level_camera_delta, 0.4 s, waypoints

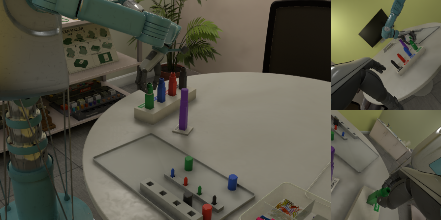R -45 619 1411, 0 100 -1, -77 0 -64, 25, tips 16 27 124, 21 67 125, 4 65 125. L -105 513 1802, 19 97 -18, -72 26 64, 96, tips 15 12 123, 21 -106 124, 4 -106 125. Base. Camera 747, 1 45 89, 100 -2 0

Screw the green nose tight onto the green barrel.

R499500500500593499483t501508498i500495499m500496499 L500500500 B500500500
